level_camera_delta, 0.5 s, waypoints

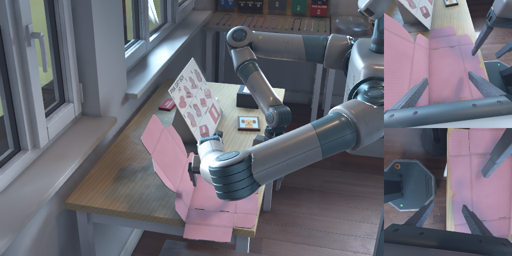R 262 966 1529, -12 99 -2, -93 -10 37, 90. L 83 930 1462, 9 83 55, 99 -2 -14, 128. Base. Camera 1000, 0 44 90, 100 0 0

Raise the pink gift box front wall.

R505508491505487493500 L504517518500500501500 B500500500
